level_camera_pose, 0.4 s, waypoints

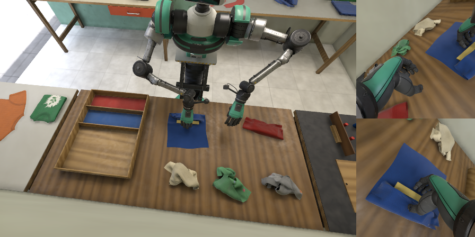R 80 934 490, 3 96 28, -8 28 -96, 47, tips 15 16 125, 21 79 126, 4 79 126, -12 79 122, -27 82 109. L 307 850 460, -9 100 2, 29 0 96, 40, tips 14 -19 125, 21 -74 126, 4 -74 125, -13 -74 121, -28 -77 109. Base. Camera 962, 1 88 48, 100 -1 0
R520733373503596528492528404047t500500500i500500500m500500500r500500500l500500500 L577713365491600502529500596040t500500500i500500500m500500500r500500500l500500500 B500500500

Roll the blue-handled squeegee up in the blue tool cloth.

R520734373503597524492525403050t500498500i500501500r500499500
